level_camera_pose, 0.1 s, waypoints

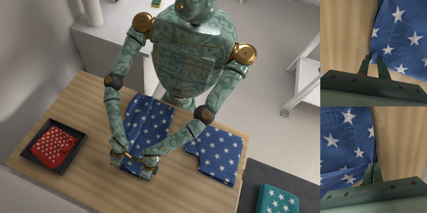R -156 1062 265, -8 97 -23, -31 -24 -92, 4. L -14 1064 207, -10 97 -22, 41 24 88, 24. Base. Camera 1090, 4 86 50, 100 -5 0
R461765316492597477469476408004 L496766302490597478541524588024 B500500500

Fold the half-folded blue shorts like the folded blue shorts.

R461765316493597477470476408024 L496766301490597479541524588024
